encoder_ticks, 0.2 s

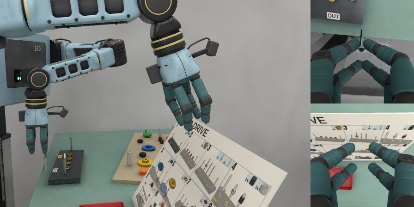R joints 104 37 -97 57 -79 75 -96, 668 -263 311, 33 17 -93, 45 -89 0, 19, tips 18 -18 131, 19 17 131, -19 18 131, -19 -17 131. L joints 95 -6 -105 122 -94 74 68, 188 -69 129, 0 0 -100, 51 -86 -1, 2, tips 19 8 130, 19 -10 130, -19 -5 129, -19 6 129. Torso joints 732. Base. Camera 691 -765 424, -19 97 -17, 98 20 3
3231,2468,947,2702,1149,2906,951,19,18,-18,131,19,17,131,-19,18,131,-19,-17,131,3124,1984,851,3431,976,2895,2823,2,19,8,130,19,-10,130,-19,-5,129,-19,6,129,732,0,0,2048

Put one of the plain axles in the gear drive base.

3231,2469,947,2704,1148,2906,952,19,18,-18,131,19,17,131,-19,17,131,-19,-17,131,3124,1984,851,3430,976,2895,2823,0,19,-1,126,19,5,123,-19,5,124,-19,-3,124,732,1,-6,2092
